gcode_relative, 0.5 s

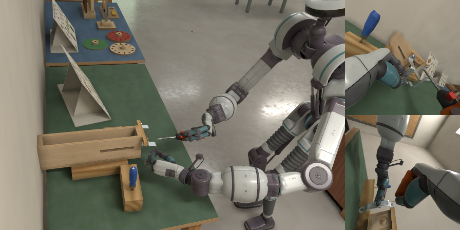R 726 186 975, 97 18 -17, -7 86 51, 36, tips 26 30 154, 30 87 155, 5 85 154. L 858 212 898, 11 -96 -25, -99 -11 -5, 2, tips 22 -47 153, 31 -69 155, 6 -69 154. Base. Camera 1146 1197 1888, -26 -76 -60, -97 23 13

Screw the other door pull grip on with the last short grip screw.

T1 G91 G1 X21.4 Y3.7 Z-4.2 A0.0 B0.0 C0.0 S20.3
T2 G91 G1 X0.0 Y0.0 Z0.0 A0.0 B0.0 C0.0 S0.0
